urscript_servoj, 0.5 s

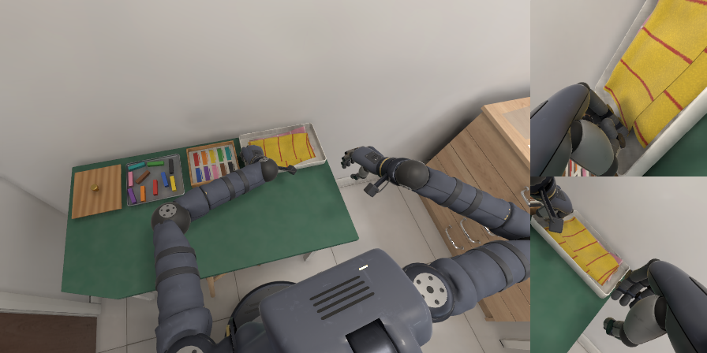R joints 87 92 -83 137 -115 53 -141, 442 -301 172, 17 4 -98, 95 25 17, 25, tips 15 27 125, 21 67 125, 4 67 125, -12 67 121, -28 69 109. L joints 77 7 -96 78 30 -76 66, 635 -24 20, 19 27 -94, -97 22 -13, 0, tips 21 -44 80, 17 -48 124, 6 -43 74, -10 -40 66, -22 -39 60. Torso joints 589. Base. Camera 111 105 924, 45 -16 -88, -28 -96 3
servoj([1.5101, 1.5980, -1.4433, 2.3870, -2.0065, 0.9315, -2.4552]) # right
rq_move(189) # right
set_thumb([0.015, 0.027, 0.125]) # right
set_index([0.021, 0.067, 0.125]) # right
set_middle([0.004, 0.067, 0.125]) # right
set_ring([-0.012, 0.067, 0.121]) # right
set_little([-0.028, 0.069, 0.109]) # right
servoj([1.3444, 0.1193, -1.6765, 1.3588, 0.5313, -1.3188, 1.1519]) # left
rq_move(255) # left
set_thumb([0.021, -0.044, 0.080]) # left
set_index([0.017, -0.048, 0.124]) # left
set_middle([0.006, -0.043, 0.074]) # left
set_ring([-0.010, -0.040, 0.066]) # left
set_little([-0.022, -0.039, 0.060]) # left
set_torso([0.589])
set_base([0.000, 0.000, 0.0000])

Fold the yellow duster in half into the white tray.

servoj([1.5098, 1.5967, -1.4436, 2.3851, -2.0063, 0.9313, -2.4557]) # right
set_thumb([0.015, 0.026, 0.124]) # right
servoj([1.3359, 0.1191, -1.6795, 1.3598, 0.5234, -1.3174, 1.1583]) # left
set_thumb([0.022, -0.045, 0.081]) # left
set_index([0.016, -0.051, 0.125]) # left
set_middle([0.006, -0.044, 0.074]) # left
set_base([0.000, 0.000, -0.0001])
